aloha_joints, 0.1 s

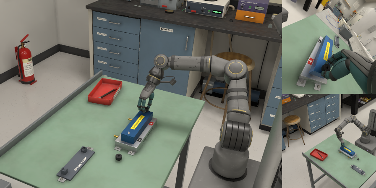R joints -98 -53 -97 93 -18 69 -74, 456 -94 84, 0 -1 -100, 33 95 -1, 18, tips 12 23 104, 18 55 106, 4 53 105. Torso joints 467. Base. Camera 43 1015 842, 32 -80 -50, -92 -40 5
[-1.708, -0.923, -1.692, 1.627, -0.311, 1.206, -1.286, 0.23, 0.012, 0.023, 0.104, 0.018, 0.055, 0.106, 0.004, 0.053, 0.105, 0.467, 0.000, 0.000, 0.000]

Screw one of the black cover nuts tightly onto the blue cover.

[-1.408, -0.581, -1.617, 1.978, -0.159, 0.676, -0.779, 0.04, 0.014, 0.038, 0.100, 0.017, 0.043, 0.102, 0.004, 0.048, 0.103, 0.468, 0.000, 0.000, 0.000]
